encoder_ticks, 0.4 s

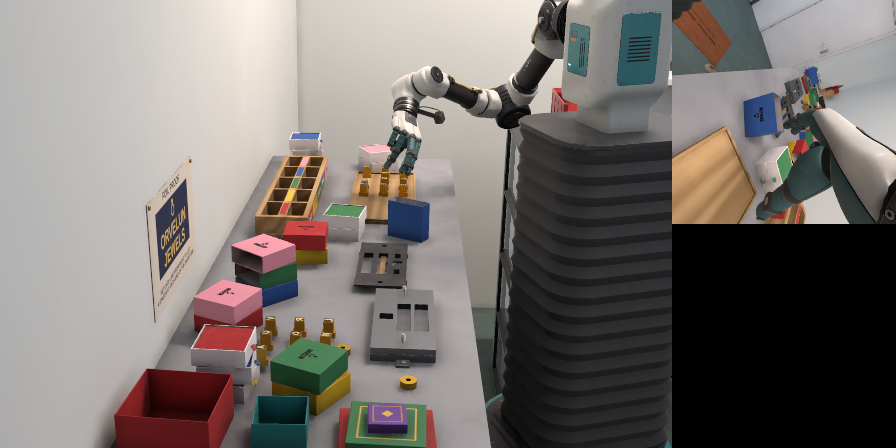R joints -1 40 123 79 -71 -77, 419 -214 132, 49 17 -86, -5 99 16, 96, tips 15 -12 123, 23 106 124, 6 106 125, -10 40 66, -21 39 60. Torso joints 387. Base. Camera 1112 1774 738, -25 -91 -34, -96 26 0
2040,2501,3446,2941,1237,1167,96,15,-12,123,23,106,124,6,106,125,-10,40,66,-21,39,60,387,0,0,2048

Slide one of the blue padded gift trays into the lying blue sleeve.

2069,2574,3418,2850,1233,1536,96,15,-13,123,23,106,124,6,107,125,-10,40,66,-21,39,60,387,0,0,2048
